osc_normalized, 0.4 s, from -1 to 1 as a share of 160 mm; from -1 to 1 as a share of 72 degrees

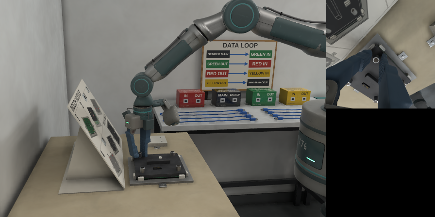R 711 -137 37, 0 0 -100, -87 -48 0, 24. Base. Camera 822 932 498, -16 -95 -27, -99 16 2

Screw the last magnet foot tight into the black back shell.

[0.032, -0.010, -0.005, 0.002, 0.002, 0.420, 0.74, 0.000, 0.000, 0.000]
